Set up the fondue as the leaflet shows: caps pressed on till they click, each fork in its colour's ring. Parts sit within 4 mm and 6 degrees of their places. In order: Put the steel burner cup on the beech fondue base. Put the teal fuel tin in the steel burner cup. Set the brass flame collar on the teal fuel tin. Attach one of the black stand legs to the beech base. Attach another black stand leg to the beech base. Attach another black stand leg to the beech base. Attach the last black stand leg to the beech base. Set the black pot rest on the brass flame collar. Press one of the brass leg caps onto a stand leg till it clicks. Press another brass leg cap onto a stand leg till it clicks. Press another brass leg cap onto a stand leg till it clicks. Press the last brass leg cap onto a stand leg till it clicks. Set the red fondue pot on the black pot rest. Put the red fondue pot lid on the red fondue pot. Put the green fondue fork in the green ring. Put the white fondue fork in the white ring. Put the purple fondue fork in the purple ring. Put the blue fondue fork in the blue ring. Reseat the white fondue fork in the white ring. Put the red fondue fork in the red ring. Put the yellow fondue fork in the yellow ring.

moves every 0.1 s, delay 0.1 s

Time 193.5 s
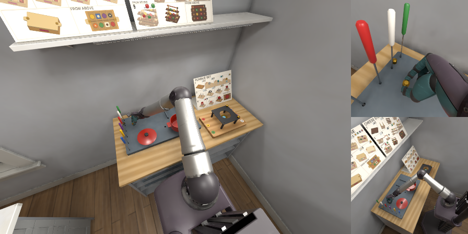C549 R415689398461590481451497587008t515526624i516553625m506545563r490542556l478542551e505586352

R573485509500518500500t501512497i502489496
R574485510500518500500r500501500
R575484509500518500500t502514497i503487495
R575484509500518500500t502516496i503484494e516469481
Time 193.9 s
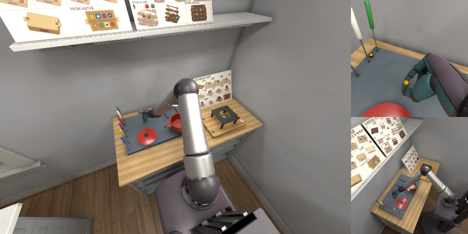C549 R437684402457590489469497595008t515526624i517553626m506545563r490543556l478542551e510572347

R575484509500518500500t502514497i502486495e516471481
R574484509500518499500t502511497i500488495e517475482
R573484509499519500500t503509498i500489496
R574485509499519500500
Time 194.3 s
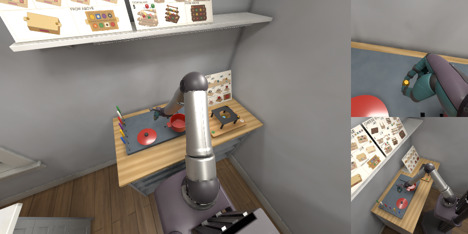C549 R461680405456590498488497599008t515526624i517553626m506545563r490543556l478542551e516563341

R574485509500518500500t502510498
R573485509500518500500i501490496
R573484509500518500500
R573484509500518500500
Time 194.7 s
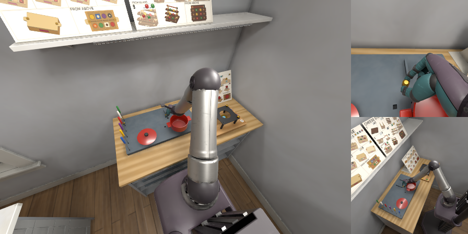C549 R484675409456590506509497600008t516526624i517553626m506545563r490543556l478542551e524557336

R573484509500518500500
R574486509500518499500
R574486509500518499500
R574487509500518500500
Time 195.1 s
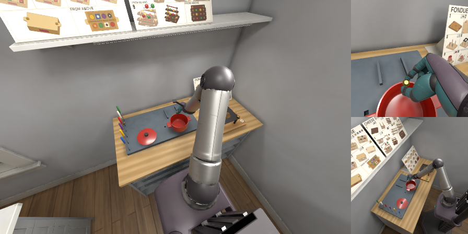C549 R507670413459590515528497596008t516526624i516553626m506545563r490543556l478542551e532553331

R573487509500519500500
R573487509500519500500
R573488509500519500500
R573490509500518500500
